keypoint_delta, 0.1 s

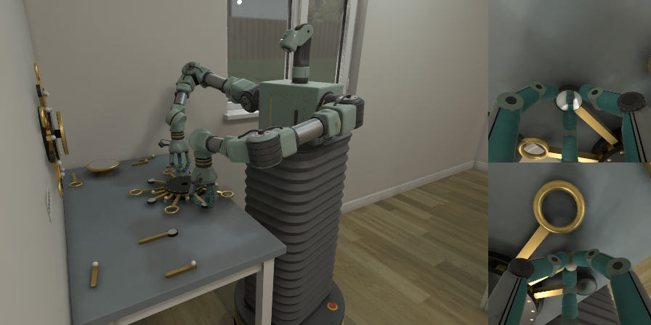R -293 531 1329, 2 100 -1, 72 -1 69, 8, tips 0 -10 146, 11 7 146, -12 7 146. L -139 537 1009, 1 100 -1, -93 0 -37, 30, tips 0 22 146, 20 -12 146, -20 -11 147. Base. Camera 1404, 0 35 94, 100 -1 0

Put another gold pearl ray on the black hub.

R502502495505499505493499493t500513492i483491489m518490489 L497502505513501506486501495t500485494i481511490m519512490 B500500500
